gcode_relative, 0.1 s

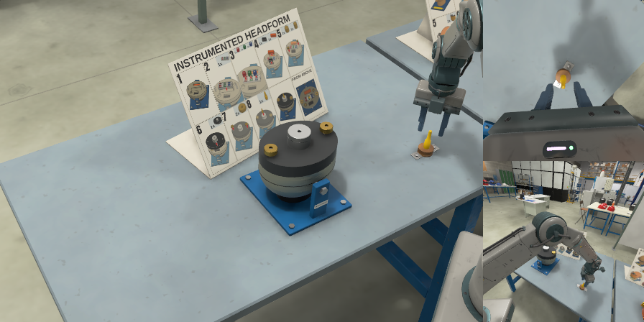R 300 -550 81, 0 0 -100, -100 -3 0, 40. Base. Camera 201 786 1079, 32 -68 -66, -90 -43 1

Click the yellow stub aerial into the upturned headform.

G91 G1 X0.0 Y-0.4 Z-7.1
